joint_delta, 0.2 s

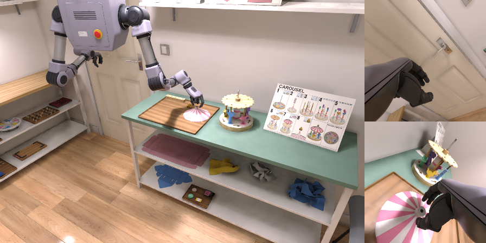R joints -14 15 87 -20 -86 112, 273 -481 88, 0 0 -100, -28 -96 0, 43, tips 15 18 124, 23 76 126, 5 76 125, -11 40 66, -27 38 59. L joints -28 9 136 0 -50 0, 382 303 305, 36 12 -92, -93 13 -35, 25, tips 15 -27 124, 22 -67 125, 5 -67 125, -11 -40 66, -27 -37 59. Torso joints 730. Base. Camera -1220 -796 885, 82 23 -52, 25 -97 -4

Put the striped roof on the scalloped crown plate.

R508494470493522507499t500500500i500499500m500499500r500501499l500500500 L500500500500500500499t500501500i500500500m500499500r500500500l500500500 B500500500
